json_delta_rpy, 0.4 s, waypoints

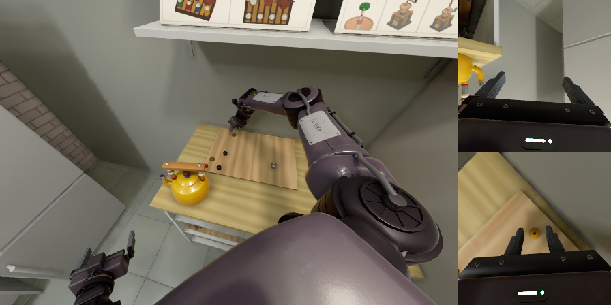R 690 -486 64, 44 2 -90, 4 -100 0, 41. L 426 202 85, 88 -9 -47, 16 98 9, 110. Base. Head -35 48. Camera 119 -47 648, 55 -38 -74, -57 -82 0

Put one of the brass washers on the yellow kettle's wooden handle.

{"right": {"position": {"x": -0.4, "y": 1.1, "z": -39.9}}, "left": {"position": {"x": 0.1, "y": 0.0, "z": 0.0}, "rotation": {"roll": -0.1, "pitch": 0.0, "yaw": 0.0}}, "base": {"forward": -0.1, "left": -0.1, "turn_left": 0.0}, "head": {"pan": 0.1, "tilt": 0.0}}
